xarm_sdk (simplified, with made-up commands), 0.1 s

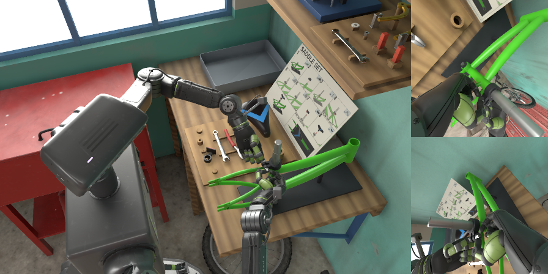R 476 113 989, 9 99 -6, 87 -11 -49, 7, tips 18 31 106, 18 63 108, 7 43 73, -10 40 65, -22 39 58. L 474 139 989, 1 -99 -11, -33 -11 94, 2, tips 18 -34 106, 18 -57 108, 6 -44 68, -10 -42 60, -22 -40 55. Base. Camera 153 -462 1898, 14 64 -75, 96 -28 -5
right.set_servo_cartesian([475.8, 113.5, 988.5, -97.3, -60.6, 1.4])
right.set_gripper_position(60)
right.move_thumb(17.7, 31.1, 106.1)
right.move_index(17.7, 62.9, 108.2)
right.move_middle(6.7, 42.8, 73.0)
right.move_ring(-9.9, 39.9, 65.1)
right.move_little(-21.6, 38.9, 58.2)
left.set_servo_cartesian([474.5, 139.3, 989.3, 96.7, -19.0, -1.5])
left.set_gripper_position(15)
left.move_thumb(17.6, -33.8, 106.3)
left.move_index(18.4, -57.4, 108.1)
left.move_middle(6.4, -43.7, 67.5)
left.move_ring(-9.7, -41.7, 60.5)
left.move_little(-21.7, -40.5, 54.7)
base.move(0.0, 0.0, 0.0)

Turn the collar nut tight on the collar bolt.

right.set_servo_cartesian([476.3, 112.9, 987.1, -97.9, -67.8, 1.3])
right.set_gripper_position(0)
right.move_thumb(17.7, 36.2, 106.1)
right.move_index(18.7, 57.0, 107.2)
right.move_middle(5.7, 43.8, 74.0)
right.move_ring(-10.4, 40.2, 65.7)
right.move_little(-21.5, 39.0, 59.4)
left.set_servo_cartesian([474.7, 139.3, 989.4, 96.6, -19.0, -1.4])
left.set_gripper_position(0)
left.move_thumb(17.8, -35.9, 105.2)
left.move_index(18.4, -54.7, 106.7)
left.move_middle(6.3, -43.8, 67.0)
left.move_ring(-9.7, -41.7, 60.6)
left.move_little(-21.4, -40.5, 54.8)
base.move(0.0, 0.2, 0.0)
